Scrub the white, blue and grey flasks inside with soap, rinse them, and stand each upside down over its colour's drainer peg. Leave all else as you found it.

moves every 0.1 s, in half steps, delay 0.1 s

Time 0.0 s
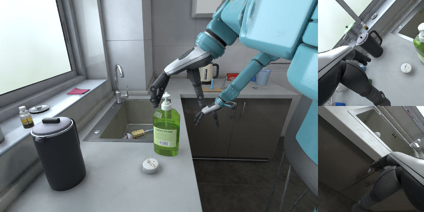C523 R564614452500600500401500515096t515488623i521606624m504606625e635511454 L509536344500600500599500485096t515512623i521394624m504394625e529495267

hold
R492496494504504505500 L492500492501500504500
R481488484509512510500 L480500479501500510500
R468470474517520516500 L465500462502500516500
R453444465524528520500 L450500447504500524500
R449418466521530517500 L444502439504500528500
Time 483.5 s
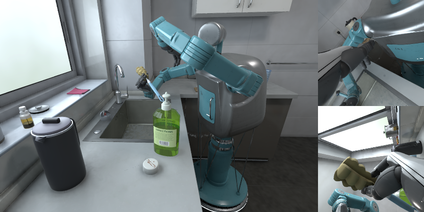C523 R472552488530417452428513432005t514528624i520549625m503548625e511567585 L515535469506600493452496412000t565404580i523419605m505416611e530510395

R484570517563518489500
R484572517563518489500
R486572516563518487500
R488570518565516486500
R488570518565516486500
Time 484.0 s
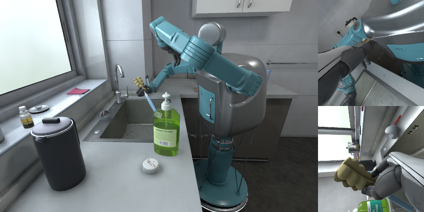C523 R467573491510456411423553465005t514528624i520549625m503548625e521558597 L515535469506600493452496412000t565404580i523419605m505416611e530510395

R486570518565516486500
R487570520565514486500
R487570522565514486500
R487568522565514486500
R487568522567514486500
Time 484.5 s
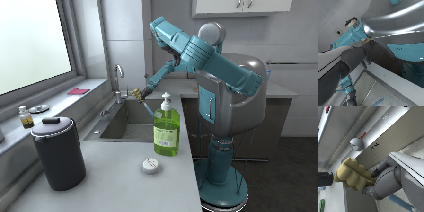C523 R464594496495512401429570512005t514528624i520549625m503548625e522553598 L515535469506600492452496412000t565404580i523419605m505416611e530510395

R485568523567512488500
R486570525567512488500
R484570525565514488500
R484570525565514488500e436498426
R486572525566512490500e437502416
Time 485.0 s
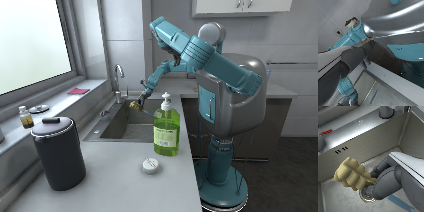C523 R460614503489567426441555559005t514528624i520549625m503548625e510553588 L515535469506600492452496412000t565404580i523419605m505416611e530510395

R488576524568512490500e441512406
R492584525568514490500e446524395
R496590522564514491500e455536388
R503596518552514494500e472548398
R509600512538512496500
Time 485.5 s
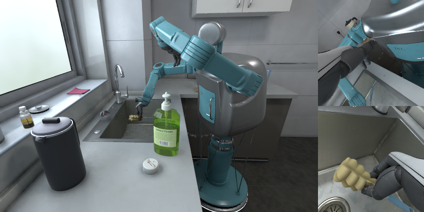C523 R457636512491597477453516587005t514528624i520549625m503548625e496557563 L515535469506600492452496412000t565404580i523419605m505416611e530510395

R508596506520506497500
R504586501508502500500
R502568499
R502550499
R500538500
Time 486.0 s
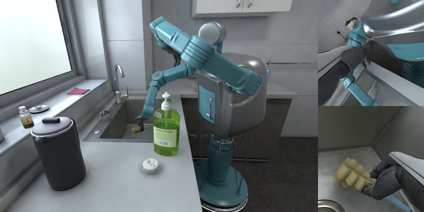C523 R458659515493600496458500591005t514528624i520549625m503548625e496570548 L515535469506600492452496412000t565404580i523419605m505416611e530510395

R500532500
R500520500
hold
hold
hold
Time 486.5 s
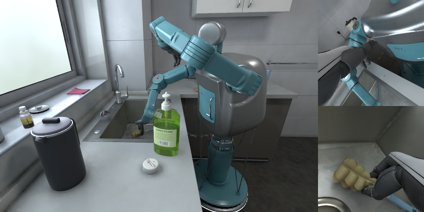C523 R458666515492600496458500591005t514528624i520549625m503548625e497575545 L515535469506600492452496412000t565404580i523419605m505416611e530510395

hold
hold
hold
hold
Rt503519494i500492496m501499498
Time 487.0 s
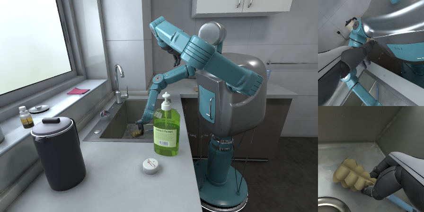C523 R458666515492600496458500591005t514528624i520549625m503548625e497575545 L515535469506600493452496412000t565404580i523419605m505416611e530510395

Rt502501499i501513502m500518501
Rt501484500i501528501m500530501
Rt501480500i499528499m501530499
Rt501482499i499526496m501522497
Rt501491500i499514498m501510499
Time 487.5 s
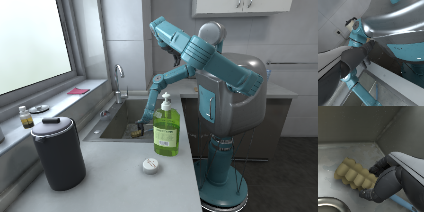C523 R458666515492600496458500591043t515516624i522573627m504575626e497574545 L515535469506600493452496412000t565404580i523419605m505416611e530510395

Rt500498500i500504500m500503500
hold
Rt500502500
Rt500501500
Ri500499500
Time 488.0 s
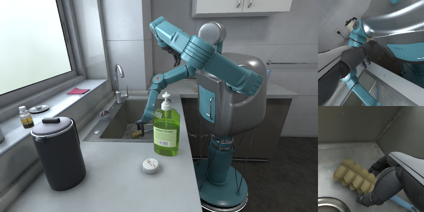C523 R458666515492600496458500591062t515509624i521585625m504585625e497574545 L515535469506600492452496412000t565404580i523419605m505416611e530510395

hold
hold
hold
hold
hold
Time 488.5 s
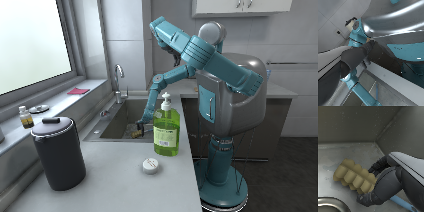C523 R458666515492600496458500591061t515509624i521584625m504585625e497574545 L515535469506600492452496412000t565404580i523419605m505416611e530510395

hold
hold
hold
hold
R501486502
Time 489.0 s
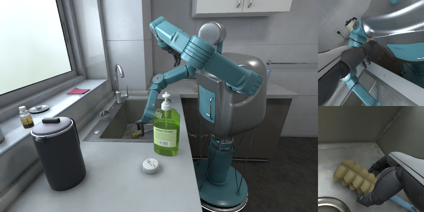C523 R458666515492600496458500591061t515509624i521584625m504585625e497574545 L515535469506600492452496412000t565404580i523419605m505416611e530510395

R502466501
R503444503
R505432503
R505438503
R502450501499500498500
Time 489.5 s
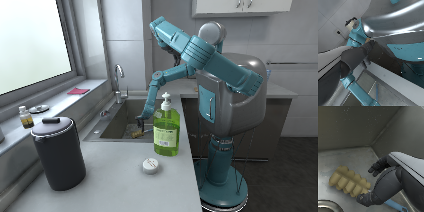C523 R459655515492600496458500591061t515509624i521584625m504585625e495568550 L515535469506600493452496412000t565404580i523419605m505416611e530510395

R501472502
R502490499
hold
hold
R498478501
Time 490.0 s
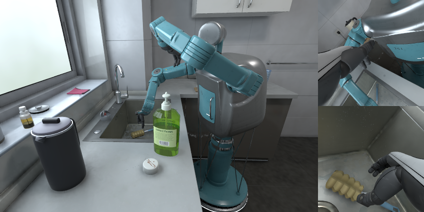C523 R460649515493600496458501591061t515509624i521584625m504585625e495564553 L515535469506600493452496412000t565404580i523419605m505416611e530510395

R498452501
R496426501499498498500
R498408501
R498392501
R500384500
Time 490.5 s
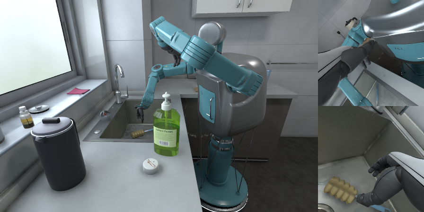C523 R459634515494600495457502590061t515509624i521584625m504585625e494556557 L515535469506600493452496412000t565404580i523419605m505416611e530510395

R500390500
R502400499500502500500e500436508
R501422498501502502500e502432499
R502444499e503446497
R502470499e501472498
